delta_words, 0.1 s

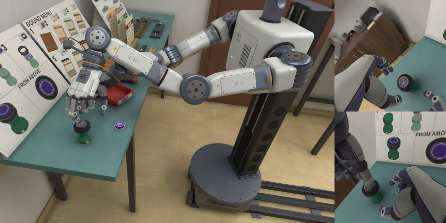R -229 524 626, -2 67 -74, -100 1 3, 37, tips 15 11 124, 15 82 126, 6 43 74, -10 40 66, -21 39 59. L -231 471 562, 0 100 0, 33 0 94, 59, tips 15 -10 124, 24 -84 125, 6 -84 125, -10 -40 67, -21 -39 60. Base. Camera 599, 4 63 78, 100 -7 0

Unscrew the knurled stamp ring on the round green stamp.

R right 0 tipaway 0 open 1t500500500i500500500m500500500r499500500l500500500 L right 0 tipaway 0 close 1t500500500i500500500m501500500r500500500l500500500
